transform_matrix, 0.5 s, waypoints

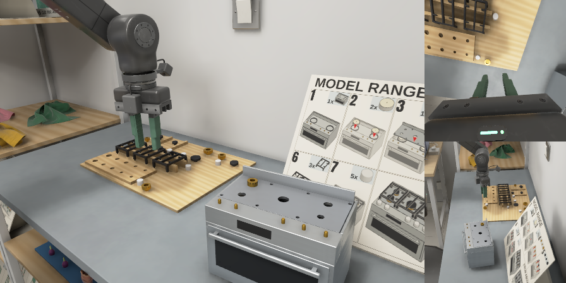R 510 -179 136, 0 -1 -100, 11 -99 1, 32. Base. Camera 5 -650 393, 80 49 -36, 51 -86 -4
matrix: 0.994 0.109 -0.001 0.510 0.109 -0.994 -0.008 -0.179 -0.002 0.008 -1.000 0.136; gripper: 0.032
base: 0.000 0.000 0.000

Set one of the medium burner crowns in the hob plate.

matrix: 0.993 0.122 0.002 0.516 0.122 -0.993 0.001 -0.151 0.002 -0.001 -1.000 0.062
